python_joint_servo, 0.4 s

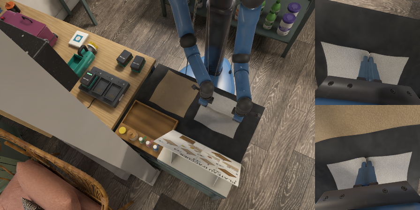R joints -46 34 60 -1 -93 -44, 474 180 870, 2 0 -100, -100 2 -2, 3. L joints 24 13 93 1 -105 -115, 479 393 870, 3 0 -100, 100 -2 3, 3. Torso joints 723. Base. Camera 1029 385 2278, -27 -31 -91, -49 86 -14
right.servo_j([-0.795, 0.599, 1.041, -0.018, -1.625, -0.760])
right.gripper.move(0.003)
left.servo_j([0.425, 0.220, 1.631, 0.010, -1.827, -2.014])
left.gripper.move(0.003)
torso.move(0.723)
base.move(0.000, 0.000, 0.000)

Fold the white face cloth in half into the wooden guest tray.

right.servo_j([-0.854, 0.514, 1.371, -0.186, -1.725, -0.743])
right.gripper.move(0.004)
left.servo_j([0.476, 0.163, 1.897, 0.119, -1.847, -2.023])
left.gripper.move(0.005)
